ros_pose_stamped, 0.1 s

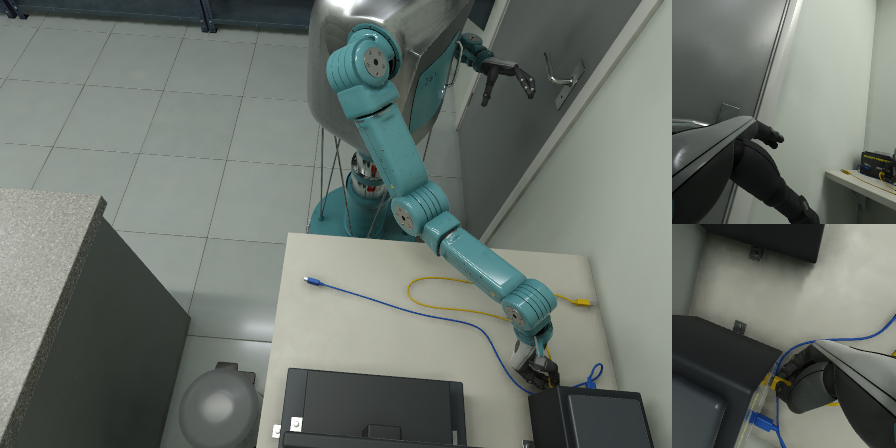R 670 -440 55, 92 4 -38, -37 -17 -92, 6, tips 18 53 118, 21 74 128, 4 73 125. L 278 193 78, 52 -80 -30, -80 -32 -51, 96, tips 15 12 123, 21 -106 124, 4 -106 125. Base. Camera 378 -822 936, -26 42 -87, 82 57 3
right_pose: {position: {x: 0.6697, y: -0.4403, z: 0.0553}, orientation: {x: -0.642, y: 0.527, z: -0.413, w: 0.374}}
right_gripper: {position: 0.0056}
right_thumb: {thumb_x: 0.0177, thumb_y: 0.0526, thumb_z: 0.1176}
right_index: {index_x: 0.0209, index_y: 0.0738, index_z: 0.1277}
right_middle: {middle_x: 0.0041, middle_y: 0.0727, middle_z: 0.1253}
left_pose: {position: {x: 0.2779, y: 0.1927, z: 0.0785}, orientation: {x: 0.571, y: -0.569, z: 0.578, w: 0.127}}
left_gripper: {position: 0.0960}
left_thumb: {thumb_x: 0.0151, thumb_y: 0.0119, thumb_z: 0.1231}
left_index: {index_x: 0.0212, index_y: -0.1056, index_z: 0.1242}
left_middle: {middle_x: 0.0041, middle_y: -0.1062, middle_z: 0.1253}
base: {forward: 0.0000, left: 0.0000, turn_left: 0.000}

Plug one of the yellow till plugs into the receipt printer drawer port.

right_pose: {position: {x: 0.6712, y: -0.4467, z: 0.0565}, orientation: {x: -0.656, y: 0.503, z: -0.410, w: 0.385}}
right_gripper: {position: 0.0000}
right_thumb: {thumb_x: 0.0202, thumb_y: 0.0640, thumb_z: 0.1113}
right_index: {index_x: 0.0208, index_y: 0.0627, index_z: 0.1261}
right_middle: {middle_x: 0.0046, middle_y: 0.0653, middle_z: 0.1231}
left_pose: {position: {x: 0.2784, y: 0.1921, z: 0.0785}, orientation: {x: 0.571, y: -0.569, z: 0.577, w: 0.127}}
base: {forward: 0.0000, left: 0.0001, turn_left: 0.000}
